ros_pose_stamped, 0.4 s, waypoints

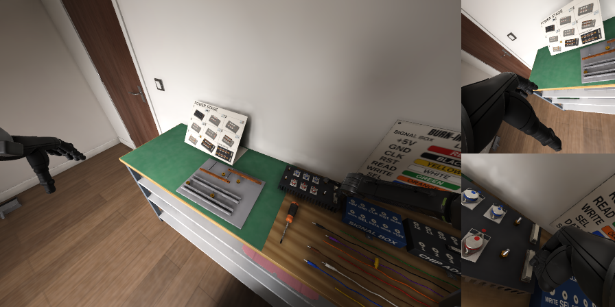R 469 -537 74, 1 0 -100, 60 -80 1, 0, tips 18 37 67, 15 38 104, 5 37 63, -9 33 56, -19 32 50. L 424 332 404, 0 0 -100, -100 0 0, 81, tips 13 10 103, 18 -89 104, 3 -90 105, -11 -90 102, -24 -88 86. Base. Camera 135 -10 664, 75 -10 -65, -13 -99 0
right_pose: {position: {x: 0.4693, y: -0.5367, z: 0.0740}, orientation: {x: 0.948, y: 0.318, z: 0.002, w: 0.002}}
right_gripper: {position: 0.0000}
right_thumb: {thumb_x: 0.0176, thumb_y: 0.0367, thumb_z: 0.0675}
right_index: {index_x: 0.0151, index_y: 0.0382, index_z: 0.1039}
right_middle: {middle_x: 0.0052, middle_y: 0.0367, middle_z: 0.0626}
right_ring: {ring_x: -0.0088, ring_y: 0.0335, ring_z: 0.0557}
right_little: {little_x: -0.0189, little_y: 0.0321, little_z: 0.0503}
left_pose: {position: {x: 0.4238, y: 0.3321, z: 0.4043}, orientation: {x: 0.707, y: -0.707, z: 0.000, w: 0.001}}
left_gripper: {position: 0.0806}
left_thumb: {thumb_x: 0.0126, thumb_y: 0.0104, thumb_z: 0.1033}
left_index: {index_x: 0.0177, index_y: -0.0890, index_z: 0.1043}
left_middle: {middle_x: 0.0033, middle_y: -0.0895, middle_z: 0.1053}
left_ring: {ring_x: -0.0105, ring_y: -0.0901, ring_z: 0.1021}
left_little: {little_x: -0.0237, little_y: -0.0879, little_z: 0.0857}
base: {forward: 0.0000, left: 0.0000, turn_left: 0.000}

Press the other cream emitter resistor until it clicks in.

right_pose: {position: {x: 0.4677, y: -0.5350, z: 0.0589}, orientation: {x: 0.948, y: 0.318, z: 0.000, w: 0.001}}
right_thumb: {thumb_x: 0.0176, thumb_y: 0.0368, thumb_z: 0.0672}
right_index: {index_x: 0.0142, index_y: 0.0403, index_z: 0.1050}
right_middle: {middle_x: 0.0049, middle_y: 0.0369, middle_z: 0.0624}
right_ring: {ring_x: -0.0085, ring_y: 0.0335, ring_z: 0.0562}
right_little: {little_x: -0.0185, little_y: 0.0320, little_z: 0.0501}
left_pose: {position: {x: 0.4239, y: 0.3326, z: 0.4040}, orientation: {x: 0.707, y: -0.707, z: -0.001, w: 0.001}}
